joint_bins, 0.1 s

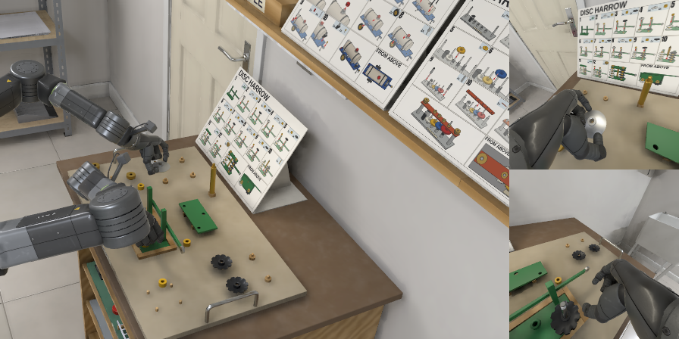R joints 119 26 -114 124 -116 95 -13, 476 -113 111, 37 20 -91, 49 -87 1, 26, tips 15 19 124, 15 75 126, 6 44 74, -10 40 66, -21 39 60. L joints 102 40 -100 102 48 -75 123, 615 172 95, 30 -30 -90, -71 -70 0, 30, tips 16 -17 107, 16 -78 108, 6 -45 63, -10 -43 56, -22 -42 51. Torso joints 212. Base. Camera 64 -1255 1157, 43 71 -56, 88 -46 9

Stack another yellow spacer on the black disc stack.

127 129 128 126 133 134 137 57 128 127 129 128 128 129 127 128 129 128 128 130 129 128 129 133 126 130 137 133 119 132 38 128 128 128 128 128 128 128 128 128 128 128 128 128 128 128 128 128 128 128
